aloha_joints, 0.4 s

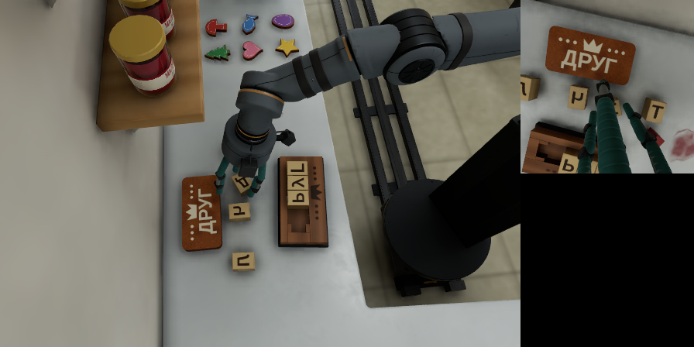R joints 42 -25 82 33 -9 60 -70, 745 -252 36, 26 2 -97, 54 -83 13, 69. Torso joints 954. Base. Camera 824 82 839, -16 -38 -91, -90 44 -2
[0.737, -0.439, 1.427, 0.580, -0.161, 1.043, -1.230, 0.54, 0.954, 0.000, 0.000, 0.000]

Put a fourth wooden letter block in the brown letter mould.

[0.741, -0.444, 1.438, 0.578, -0.151, 1.025, -1.234, 0.34, 0.954, 0.000, 0.000, 0.000]
